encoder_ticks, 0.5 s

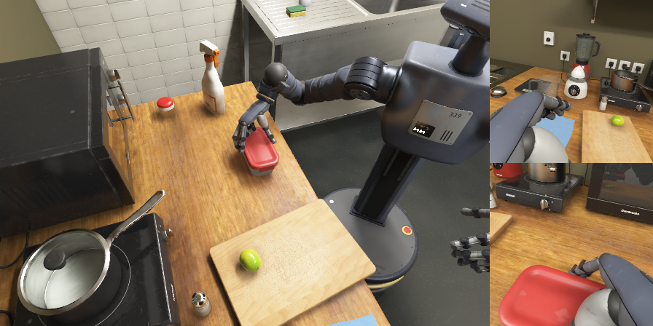R joints -31 39 69 138 67 -90 51, 322 -465 71, 34 38 -86, 71 -70 -2, 93, tips 16 -10 124, 24 99 126, 6 98 126, -10 43 56, -22 41 51. L joints 61 33 -26 119 69 -75 62, 505 48 260, 1 -76 -65, -95 20 -24, 96, tips 15 12 123, 21 -106 124, 4 -106 125, -13 -107 122, -28 -104 102. Torso joints 630. Camera 927 -185 782, -56 -30 -77, -45 89 -1
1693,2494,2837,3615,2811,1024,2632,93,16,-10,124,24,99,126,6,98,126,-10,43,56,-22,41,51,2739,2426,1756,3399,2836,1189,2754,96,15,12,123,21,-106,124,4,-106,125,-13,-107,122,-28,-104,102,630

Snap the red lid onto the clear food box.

1690,2466,2824,3622,2784,1051,2608,79,13,13,128,23,91,128,6,85,125,-10,43,56,-22,41,51,2740,2424,1754,3397,2835,1189,2754,96,15,12,123,21,-106,124,4,-106,125,-13,-107,122,-28,-104,102,630
